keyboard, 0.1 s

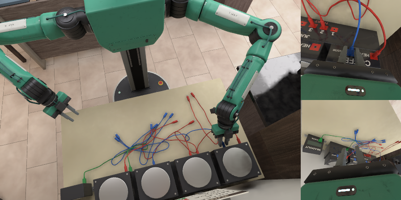R -397 839 293, 43 87 -25, 51 0 86, 26. L 316 957 184, 11 86 -50, 97 1 22, 22. Base. Camera 1098, -4 91 40, 100 4 0

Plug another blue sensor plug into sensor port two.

R> d6 f3 q1 L> a1 r5 w4
